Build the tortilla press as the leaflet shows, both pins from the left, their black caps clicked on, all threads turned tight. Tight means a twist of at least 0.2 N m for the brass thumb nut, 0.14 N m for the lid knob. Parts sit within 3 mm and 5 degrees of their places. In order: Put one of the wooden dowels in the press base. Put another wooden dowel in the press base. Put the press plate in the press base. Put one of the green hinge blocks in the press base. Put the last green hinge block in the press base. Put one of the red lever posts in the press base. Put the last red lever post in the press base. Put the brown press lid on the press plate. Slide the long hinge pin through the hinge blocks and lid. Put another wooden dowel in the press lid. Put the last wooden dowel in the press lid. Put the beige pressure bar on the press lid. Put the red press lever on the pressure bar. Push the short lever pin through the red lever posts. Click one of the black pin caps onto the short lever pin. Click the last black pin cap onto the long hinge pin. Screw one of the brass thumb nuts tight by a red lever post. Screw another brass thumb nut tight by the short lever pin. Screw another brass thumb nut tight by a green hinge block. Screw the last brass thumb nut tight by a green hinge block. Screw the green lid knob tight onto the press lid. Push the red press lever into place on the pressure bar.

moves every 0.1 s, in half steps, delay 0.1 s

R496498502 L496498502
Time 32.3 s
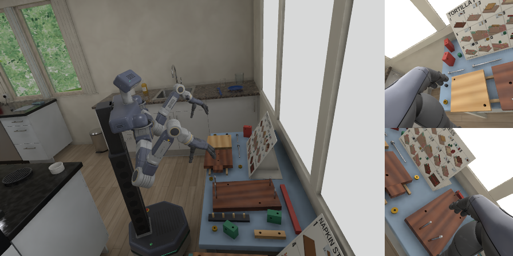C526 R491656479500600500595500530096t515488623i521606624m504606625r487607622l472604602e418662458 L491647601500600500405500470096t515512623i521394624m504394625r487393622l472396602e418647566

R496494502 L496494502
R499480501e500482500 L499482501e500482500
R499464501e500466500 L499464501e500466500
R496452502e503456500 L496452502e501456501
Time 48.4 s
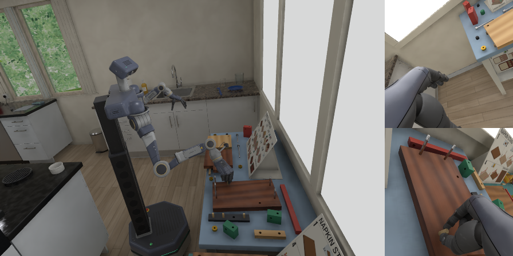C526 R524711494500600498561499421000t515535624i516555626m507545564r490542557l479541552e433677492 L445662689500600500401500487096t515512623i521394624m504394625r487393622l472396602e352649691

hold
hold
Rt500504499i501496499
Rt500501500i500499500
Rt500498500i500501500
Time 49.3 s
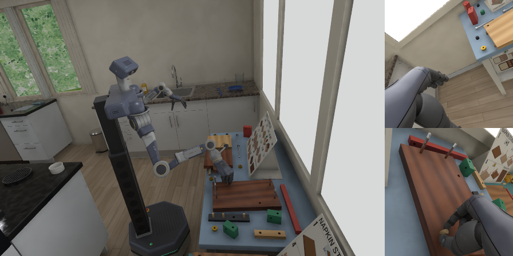C526 R524712494500600498561499421006t515531625i516559626m507545564r490542557l479541552e433677492 L445662689500600500401500487096t515512623i521394624m504394625r487393622l472396602e352649691

Rm500500504r500499506l500498505
Rm500499506
Rm500499505r500500504l501499504
R497488500i500500499
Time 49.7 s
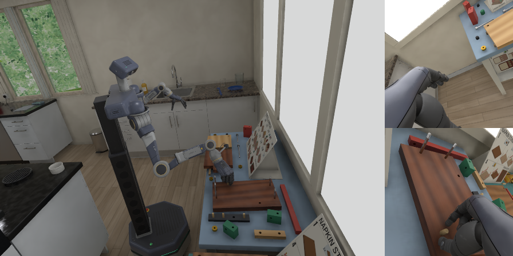C526 R524712494500600498561499421012t515528624i515566626m507544571r490540563l478539557e433677492 L445662689500600500401500487096t515512623i521394624m504394625r487393622l472396602e352649691

R497468500r500500502l501500502e511488488
R499456499m500500501
R499454499r500500501
R497466500
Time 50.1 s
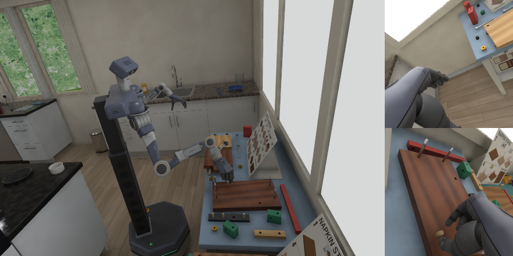C526 R523706494500600498561499421012t515528624i515565625m507543573r490540565l479539559e435675491 L445662689500600500401500487096t515512623i521394624m504394625r487393622l472396602e352649691

R497484500
hold
hold
hold
hold
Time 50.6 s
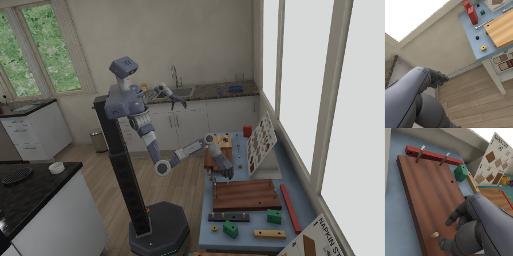C526 R523702494500600498561499421012t515528624i515566625m507543574r490540566l479539560e436674490 L445662689500600500401500487096t515512623i521394624m504394625r487393622l472396602e352649691

hold
R499500499
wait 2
R500482494
R501466487
R508472466501496499500
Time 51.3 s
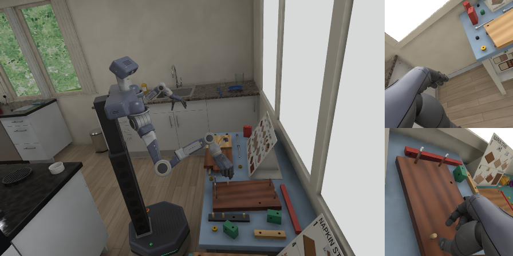C526 R524698492500600498561499421012t515528624i515566625m507543574r490540566l479539560e437673489 L445662689500600500401500487096t515512623i521394624m504394625r487393622l472396602e352649691

R514488444503494500500
R514496444e499484477
R510498460500496500500
R507498479
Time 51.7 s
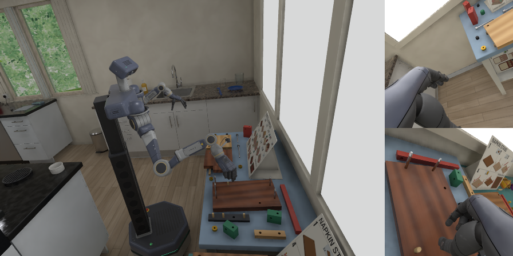C526 R526697483500600500563500422012t515528624i515566625m507543574r490540566l479539560e437671486 L445662689500600500401500487096t515512623i521394624m504394625r487393622l472396602e352649691

hold
R497498500
hold
hold
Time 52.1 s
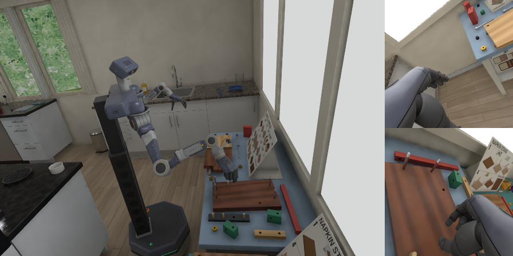C526 R527697481500600499564500423012t515528624i515566625m507543574r490540566l479539560e437670485 L445663689500600500401500487096t515512623i521394624m504394625r487393622l472396602e352649691

hold
B501496498
B505484491
B510469483
B514459477
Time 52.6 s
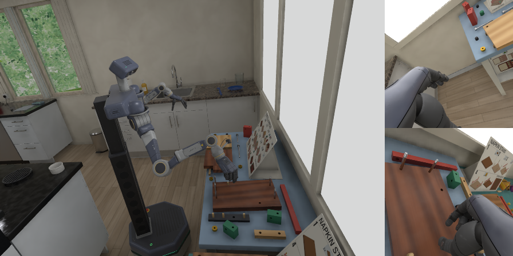C526 R527696479500600499563499422012t515528624i515566625m507543574r490540566l479539560e437670482 L447663687500600500401500488096t515512623i521394624m504394625r487393622l472396602e355649689

B515457476
B512463479
B508476487
hold
